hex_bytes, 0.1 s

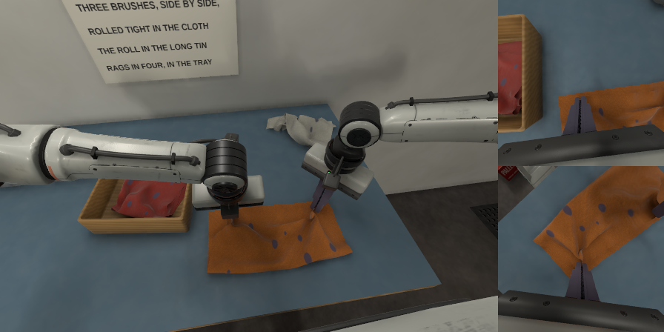R 173 497 288, -4 100 -1, -76 -2 64, 3. L -44 492 266, -4 97 24, 99 1 11, 2. Base. Head -10 50. Camera 520, 0 76 64, 100 0 0

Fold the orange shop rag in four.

80180081E8077D27FEF7F7F780282A800800800F8C800800800800800
